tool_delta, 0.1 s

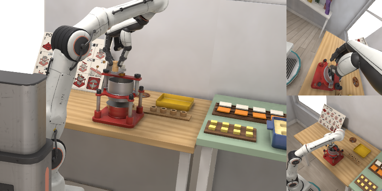R -85 327 1471, -4 100 -3, -88 -2 47, 14, tips 21 48 175, 33 83 178, 7 85 177, -14 61 80, -31 60 72. Base. Camera 596, 2 30 95, 100 -8 0

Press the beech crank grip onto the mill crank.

R497494499502505489486t502529489i497484494m500483492r500500500l501500500
